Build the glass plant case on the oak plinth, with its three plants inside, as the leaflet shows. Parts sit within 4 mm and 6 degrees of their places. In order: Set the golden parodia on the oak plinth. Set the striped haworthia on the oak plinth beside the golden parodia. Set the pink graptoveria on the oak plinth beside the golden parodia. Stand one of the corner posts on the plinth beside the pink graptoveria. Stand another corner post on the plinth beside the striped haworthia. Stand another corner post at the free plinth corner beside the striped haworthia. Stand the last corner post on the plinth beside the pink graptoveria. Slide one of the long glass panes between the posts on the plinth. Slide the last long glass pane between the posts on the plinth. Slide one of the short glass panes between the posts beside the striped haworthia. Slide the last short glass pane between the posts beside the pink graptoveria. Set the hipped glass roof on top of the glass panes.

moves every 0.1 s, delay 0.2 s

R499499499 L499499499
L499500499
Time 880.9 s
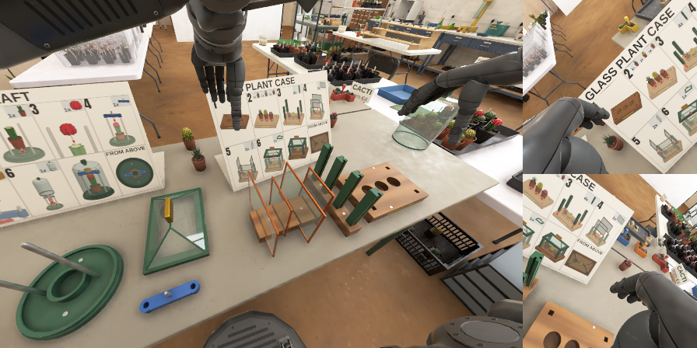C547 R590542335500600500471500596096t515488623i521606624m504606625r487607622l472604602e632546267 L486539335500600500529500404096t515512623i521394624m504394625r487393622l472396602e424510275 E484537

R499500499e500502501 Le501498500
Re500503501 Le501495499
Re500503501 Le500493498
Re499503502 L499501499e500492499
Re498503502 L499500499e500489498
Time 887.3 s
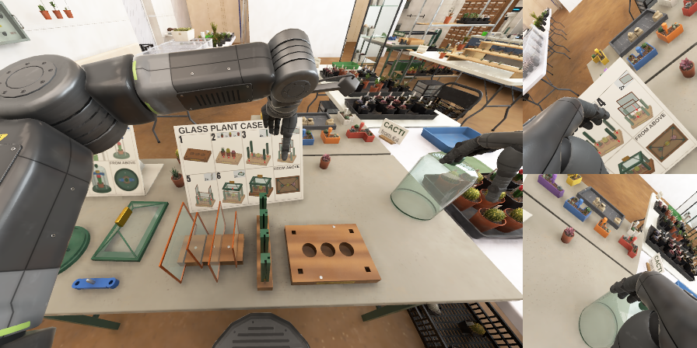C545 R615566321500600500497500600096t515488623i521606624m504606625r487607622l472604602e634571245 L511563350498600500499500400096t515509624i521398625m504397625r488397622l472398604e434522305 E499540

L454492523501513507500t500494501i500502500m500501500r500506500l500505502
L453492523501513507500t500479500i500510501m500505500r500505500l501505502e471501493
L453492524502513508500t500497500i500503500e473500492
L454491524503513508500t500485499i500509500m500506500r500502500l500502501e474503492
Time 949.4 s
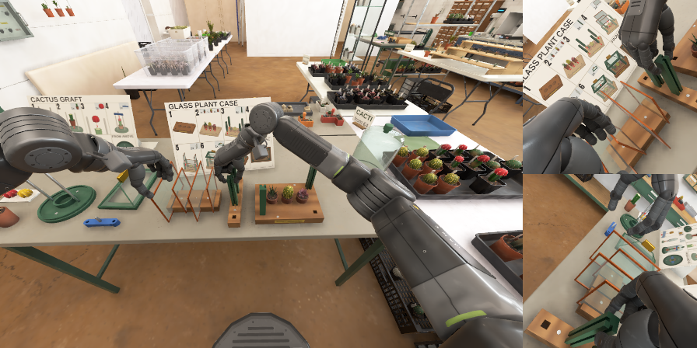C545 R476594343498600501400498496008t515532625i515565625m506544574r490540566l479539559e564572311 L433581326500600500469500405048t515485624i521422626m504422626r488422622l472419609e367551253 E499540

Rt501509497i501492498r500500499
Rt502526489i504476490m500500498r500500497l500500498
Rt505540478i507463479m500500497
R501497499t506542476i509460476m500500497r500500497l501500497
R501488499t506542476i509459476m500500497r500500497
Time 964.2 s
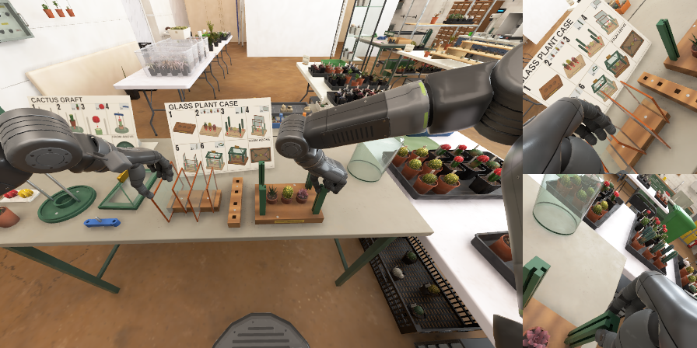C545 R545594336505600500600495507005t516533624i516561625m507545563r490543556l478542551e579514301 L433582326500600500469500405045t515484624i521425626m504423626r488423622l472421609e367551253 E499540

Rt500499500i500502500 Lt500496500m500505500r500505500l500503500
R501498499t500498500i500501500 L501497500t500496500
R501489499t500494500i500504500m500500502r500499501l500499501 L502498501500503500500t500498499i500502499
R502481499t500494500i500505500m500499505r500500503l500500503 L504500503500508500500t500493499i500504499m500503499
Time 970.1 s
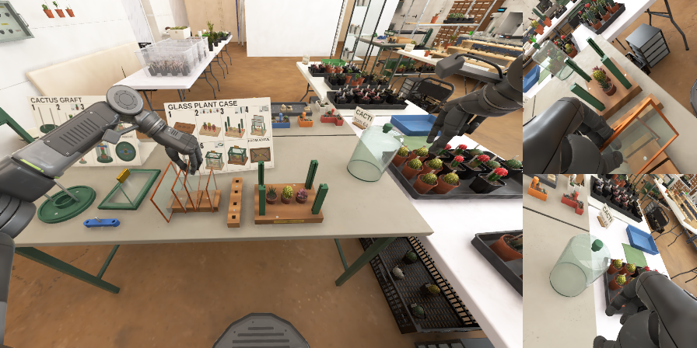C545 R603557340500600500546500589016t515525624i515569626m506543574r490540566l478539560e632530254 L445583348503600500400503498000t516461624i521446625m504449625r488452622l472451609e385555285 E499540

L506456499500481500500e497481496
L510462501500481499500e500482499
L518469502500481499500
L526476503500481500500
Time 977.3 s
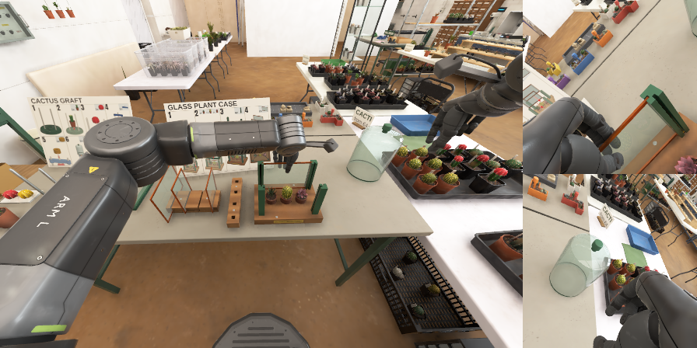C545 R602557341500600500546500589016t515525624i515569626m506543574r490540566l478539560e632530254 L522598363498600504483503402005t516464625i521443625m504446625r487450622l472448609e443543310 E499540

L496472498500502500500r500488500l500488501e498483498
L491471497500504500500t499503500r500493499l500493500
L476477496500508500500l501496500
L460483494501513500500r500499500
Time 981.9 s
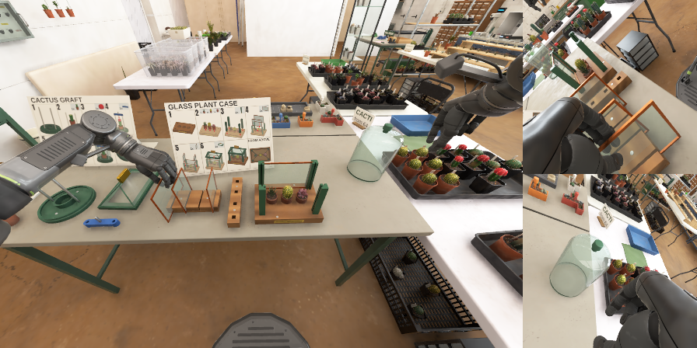C545 R603557341500600500546500589016t515525624i515569626m506543574r490540566l478539560e632530254 L420603347508600500401508512003t515461625i521443626m504444626r487445622l472443610e380560279 E499540

Lt501492497i500503498m500500499
Lt501487495i500505497m500501498
Lt501488496r500502499
Lr501503499
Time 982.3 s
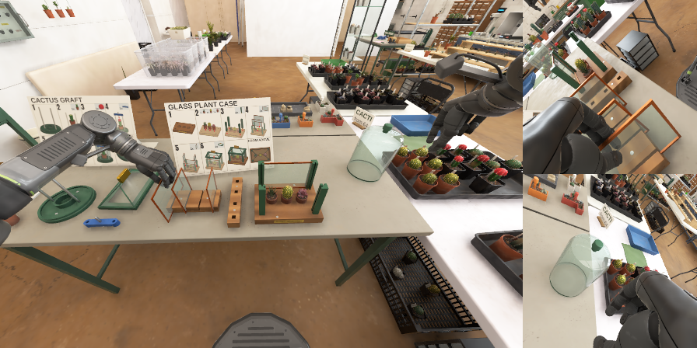C545 R603557341500600500546500589016t515525624i515569626m506543574r490540566l478539560e632530254 L420603347508600500401508512000t515460625i521444625m504446625r487449622l472448610e380560279 E499540

L500497499i499506498
L500489499
L500478499e499489500
L500467499500498500500
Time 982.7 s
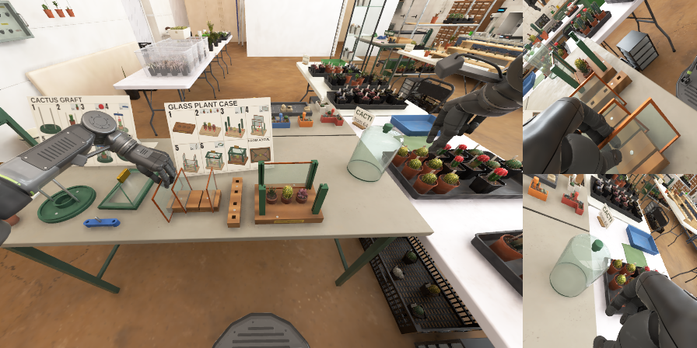C545 R603557341500600500546500589016t515525624i515569626m506543574r490540566l478539560e632530254 L420602347508600500401508512000t515459624i521444625m504446625r488449622l472449610e380559279 E499540

L500459499500494500500
L500452498500489500500
L500447498500485500500
L503446498500482500500e494479491
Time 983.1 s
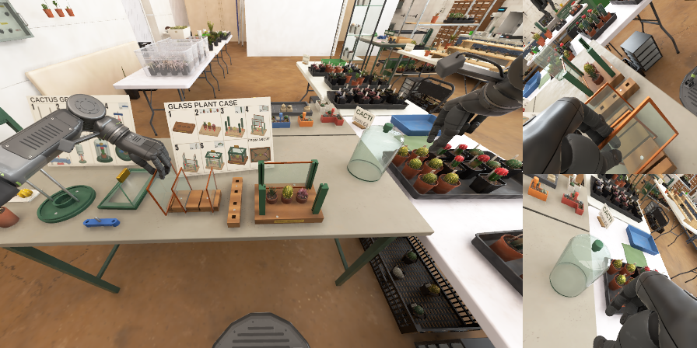C545 R603556340500600500546500589016t515525624i515569626m506543574r490540566l478539560e632530254 L420588347508600500400508506000t515459624i521444625m504446625r488450622l472449610e379553277 E499540

L508449498500482500500e496479493
L517457497500482500500e497483494
L526466495500481500500
L536475494500481500500
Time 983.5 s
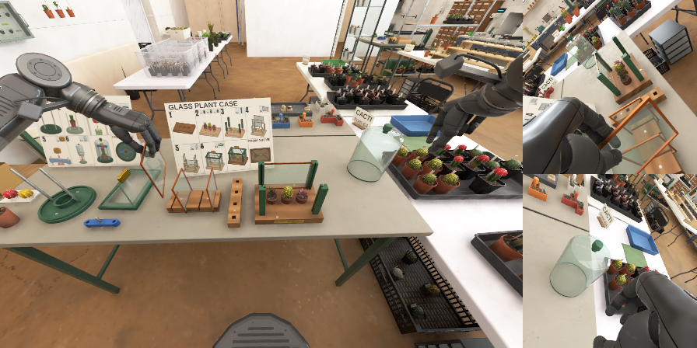C545 R603557341500600500546500589016t515525624i515569626m506543574r490540566l478539560e633530254 L422566347507600502402508480000t515459624i521444625m504446625r488450622l472449610e377545274 E499540

L543483493500481500500
L549492492500482500500
L552496492500483500500e507490508
L554498492500484500500e512485512
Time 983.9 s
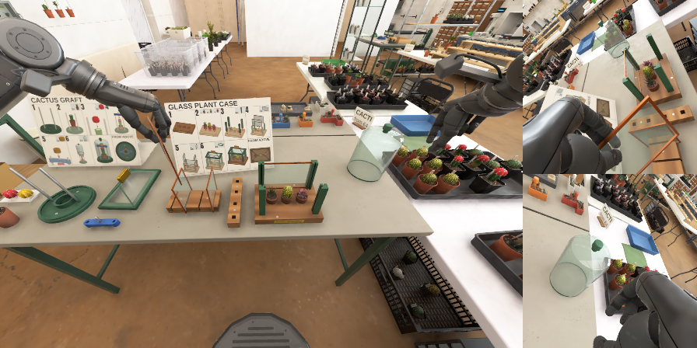C545 R603557341500600500546500589016t515525624i515569626m506543574r490540566l478539560e632530254 L439557345506600504412507453000t515459624i521444626m504446625r488450622l472449610e377541274 E499540

L554498492500484500500e515483515
L553499492500483500500
L552497492500482499500t500490497i500507498m500501500r500502499
L552499492500482499500
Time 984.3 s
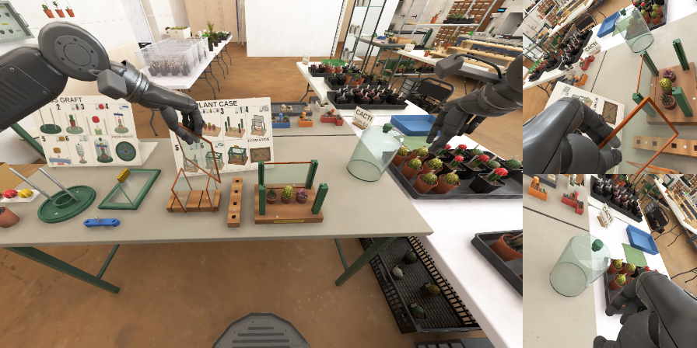C545 R603557341500600500546500589016t515525624i515569626m506543574r490540566l478539560e632530254 L462557342504600505426506433000t515459624i521444626m504446625r488450622l472449610e384534281 E499540

L553498492500482500500e538474524
L553498492500482500500
L554497491500482500500
L554497492500482499500
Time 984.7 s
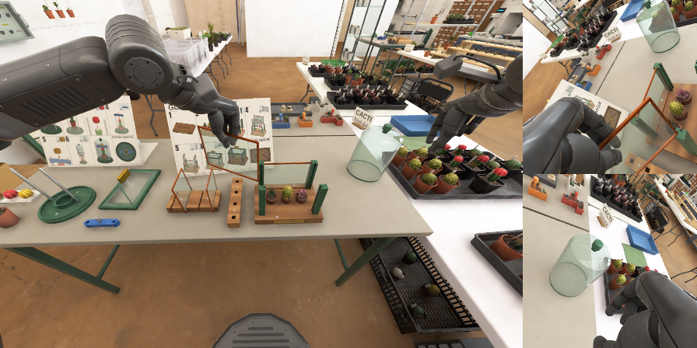C545 R603557341500600500546500589016t515525624i515569626m506543574r490540566l478539560e632530254 L485557340502600505446506416000t515459625i521444626m504446625r487450622l472449610e400524292 E499540

L553498492500482499500e560477516
L552497492500482500500e562477510
L550498491500483500500e564483507
L537505493500488500500e549492504
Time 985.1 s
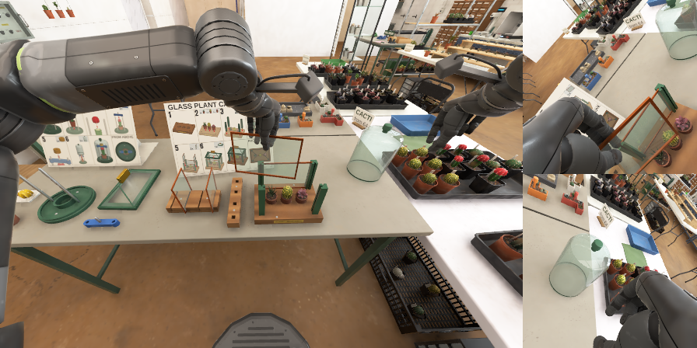C545 R602557341500600500546500589016t515525624i515569626m506543574r490540566l478539560e632530254 L508556337501600505471505405000t515459625i521444626m504446625r487450622l472449610e425514299 E499540

L523511495500492499500
L509512498500496499500
L501510499
L498505499
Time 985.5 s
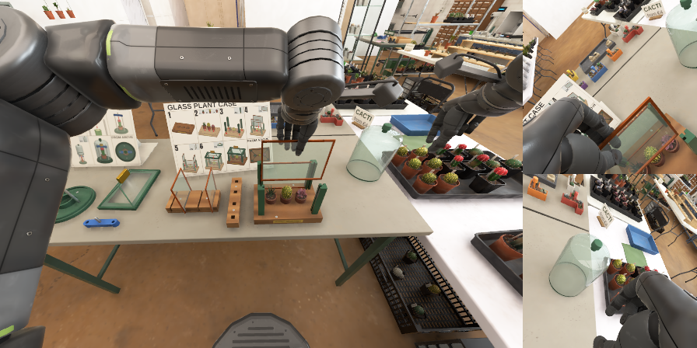C545 R602557341500600500546500589016t515525624i515569626m506543574r490540566l478539560e631530254 L523560335500600505487505401000t515459625i521444626m504446625r487450622l472449610e439513301 E499540

hold
hold
L499500498499501500500
L498501499498503500500
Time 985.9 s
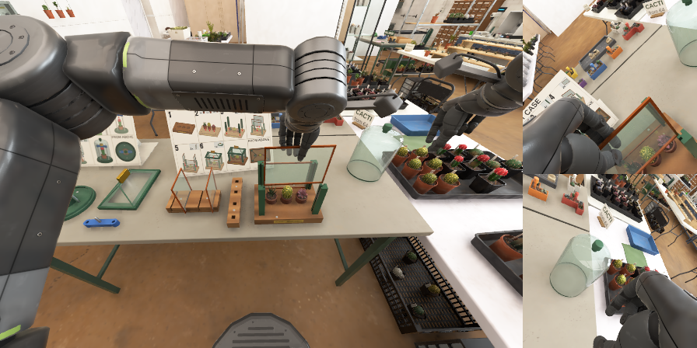C545 R602557341500600500546500589016t515525624i515569626m506543574r490540566l478539560e632530254 L523562335500600505487505401000t515459625i521444626m504446625r487450622l472449610e440514301 E499540

L497502499498503499500
L498502499498502499500
L498501499
hold
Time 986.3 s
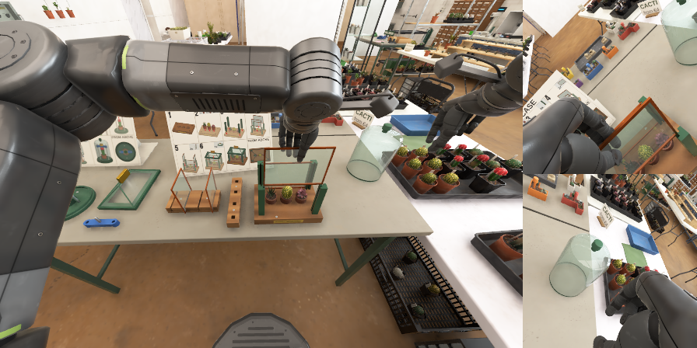C545 R602557341500600500546500589016t515525624i515569626m506543574r490540566l478539560e632530254 L523563335501600502484503401000t515459625i521444626m504446625r487450622l472449610e438515302 E499540

hold
hold
hold
hold
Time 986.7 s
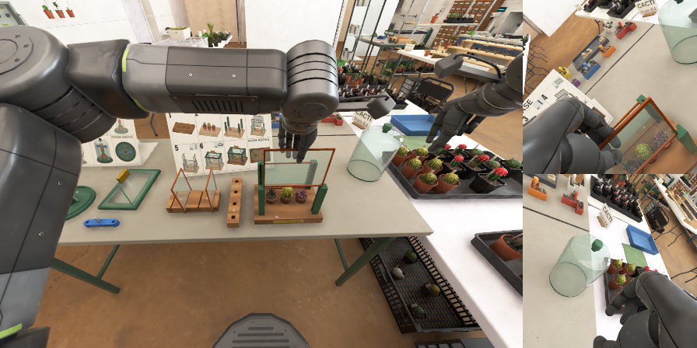C545 R602557341500600500546500589016t515525624i515569626m506543574r490540566l478539560e632530254 L523564335501600502483502401000t515459625i521444626m504446625r487450622l472449610e438516302 E499540

hold
L498498498
hold
hold
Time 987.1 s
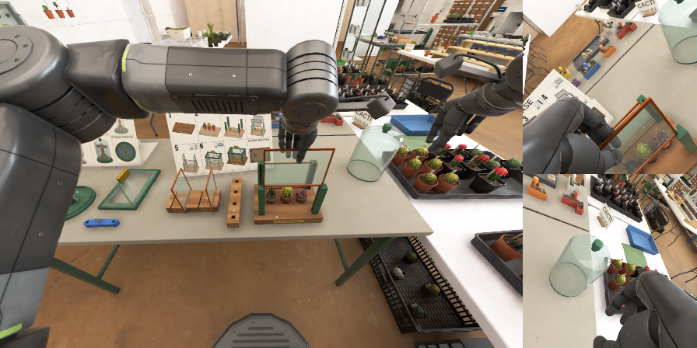C545 R602557341500600500546500589016t515525624i515569626m506543574r490540566l478539560e632530254 L523564335501600502483502401000t515459625i521444626m504446625r487450622l472449610e438515302 E499540

hold
L499500499t499490496i499508497m500500501
L499501499501500500500
L499503499
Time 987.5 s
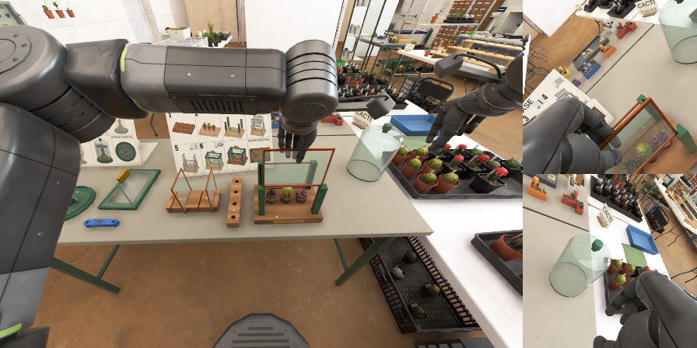C545 R602557341500600500546500589016t515525624i515569626m506543574r490540566l478539560e632530254 L523564335501600502483502401000t515459625i521444626m504446625r487450622l472449610e438516302 E499540

L499503498i500507497m500502498
L499502498
hold
hold
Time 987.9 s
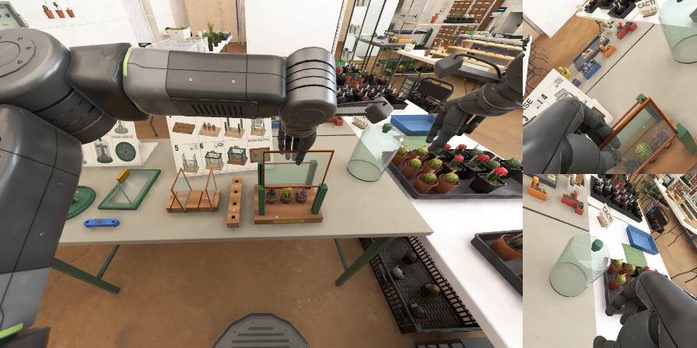C545 R602557341500600500546500589016t515525624i515569626m506543574r490540566l478539560e632530254 L523565334501600503483503401000t515459624i521444625m504446625r487450622l472449610e438516302 E499540

hold
L499506499
L499516499
L499528499
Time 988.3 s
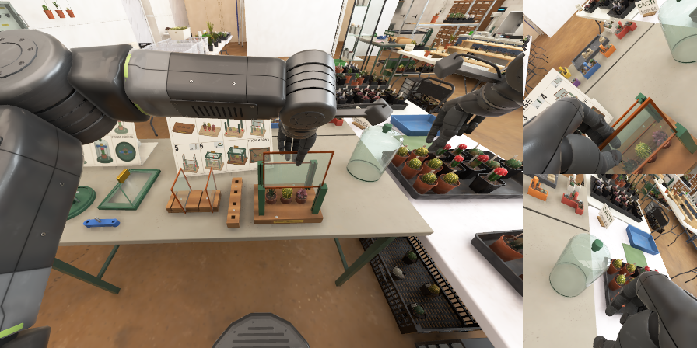C545 R602557341500600500546500589016t515525624i515569626m506543574r490540566l478539560e632530254 L523567335501600503483503401000t515459624i521444625m504446625r487450622l472449610e438517303 E499540

L499536499e504514506
L498542499e504518507
L498541499e505519507
L499537499m500501500r500502498
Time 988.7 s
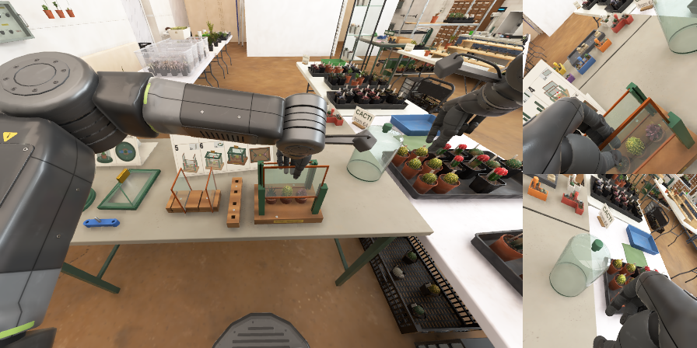C545 R602557340500600500546500589016t515525624i515569626m506543574r490540566l478539560e632530254 L523582334501600503483503401000t515459624i521444625m504446625r487450622l472449610e438523305 E499540

L499530499
L499520498
L499511498
L499504499
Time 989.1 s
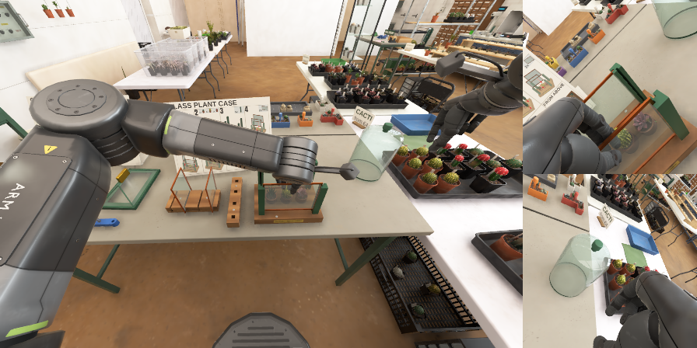C545 R602556340500600500546500589016t515525624i515569626m506543574r490540566l478539560e632530254 L523596334501600502483503401000t515459624i521444625m504446625r487450621l472449610e440530308 E499540

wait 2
L499500499t500492498i500506498m500500499r501501500
Lt500497499i500502499m500500499r500501500
Lt500501500i500499500m500499500r500499500l500499500
Lt500501500i500499500m500499501l500498500
